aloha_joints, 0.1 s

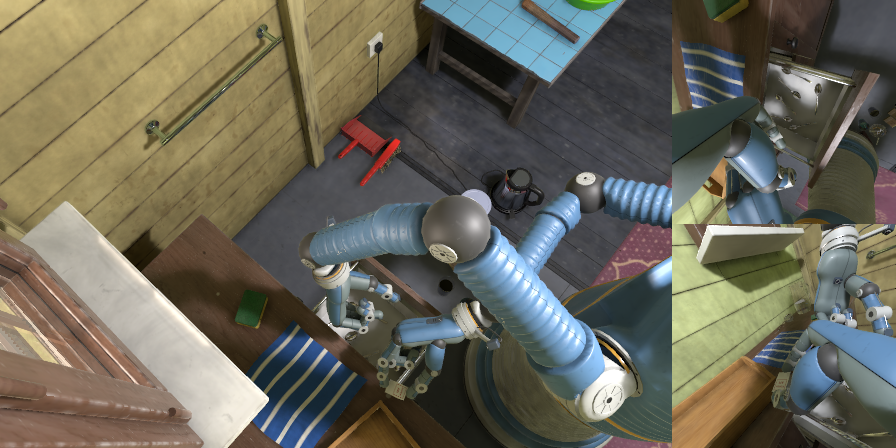R joints 60 -20 85 93 20 40 -71, 220 585 871, -48 67 -56, 78 63 8, 24, tips 27 40 198, 27 112 200, 11 69 104, -18 67 92. L joints 137 15 -29 101 1 -63 38, 411 516 875, -51 -68 -52, 11 -66 75, 29, tips 26 -36 198, 27 -113 200, 11 -70 120, -19 -65 107. Torso joints 183. Camera 155 736 2270, 35 -15 -93, -49 -87 -4
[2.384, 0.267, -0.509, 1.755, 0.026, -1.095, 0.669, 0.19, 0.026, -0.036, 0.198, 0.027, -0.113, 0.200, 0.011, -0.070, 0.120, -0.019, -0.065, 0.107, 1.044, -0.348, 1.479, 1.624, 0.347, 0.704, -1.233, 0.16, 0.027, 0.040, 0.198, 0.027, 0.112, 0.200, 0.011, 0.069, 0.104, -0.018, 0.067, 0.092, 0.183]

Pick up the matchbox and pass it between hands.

[2.383, 0.267, -0.509, 1.756, 0.026, -1.092, 0.669, 0.19, 0.026, -0.036, 0.198, 0.027, -0.113, 0.200, 0.011, -0.070, 0.120, -0.019, -0.065, 0.106, 1.107, -0.311, 1.459, 1.660, 0.271, 0.648, -1.328, 0.07, 0.027, 0.049, 0.196, 0.028, 0.103, 0.198, 0.011, 0.071, 0.101, -0.019, 0.068, 0.091, 0.184]
